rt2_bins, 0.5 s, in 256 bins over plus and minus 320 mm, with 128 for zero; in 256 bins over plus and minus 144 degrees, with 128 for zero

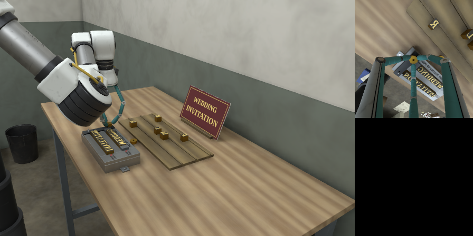R 418 -25 68, 0 0 -100, 24 -97 0, 22, tips 0 -18 200, 14 9 199, -16 8 199. Base. Camera 78 -1002 529, 51 76 -40, 84 -54 3

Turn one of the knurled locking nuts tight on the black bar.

0 128 128 129 128 128 180 230 128 129 128 128 128 128 129 128 128 128 128 128
